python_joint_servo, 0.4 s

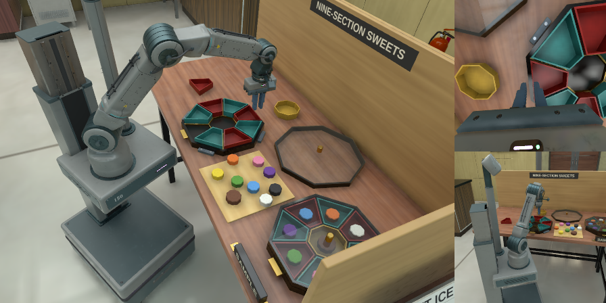R joints -42 33 26 80 -14 70 95, 350 489 69, -1 1 -100, -44 -90 0, 15. Torso joints 326. Base. Camera 914 -368 790, -46 56 -69, 75 66 3
arm.servo_j([-0.741, 0.573, 0.446, 1.402, -0.241, 1.218, 1.666])
arm.gripper.move(0.015)
torso.move(0.326)
base.move(0.000, 0.000, 0.000)

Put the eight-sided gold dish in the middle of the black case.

arm.servo_j([-0.821, 0.723, 0.411, 1.126, -0.269, 1.337, 1.702])
arm.gripper.move(0.025)
